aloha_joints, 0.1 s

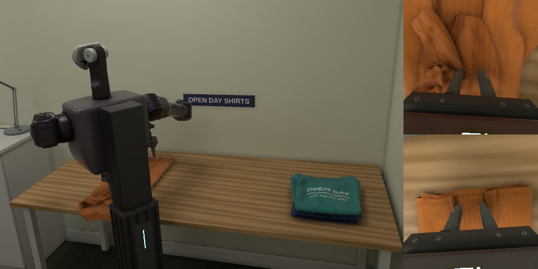R joints 48 62 -58 80 -72 -32 -28, 515 -462 46, 17 -24 -96, -81 -58 0, 35. L joints 81 -11 -114 104 -71 -14 -28, 231 -91 35, 1 0 -100, -79 -61 0, 30. Torso joints 726. Base. Camera -1416 656 938, 74 -58 -33, -63 -78 -5
[1.415, -0.195, -1.981, 1.813, -1.236, -0.252, -0.480, 0.28, 0.837, 1.082, -1.009, 1.396, -1.261, -0.565, -0.486, 0.32, 0.726, 0.000, 0.000, 0.000]

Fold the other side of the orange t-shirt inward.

[1.416, -0.222, -1.964, 1.815, -1.258, -0.245, -0.448, 0.28, 0.852, 1.120, -0.988, 1.447, -1.317, -0.551, -0.453, 0.32, 0.726, 0.000, 0.000, 0.000]
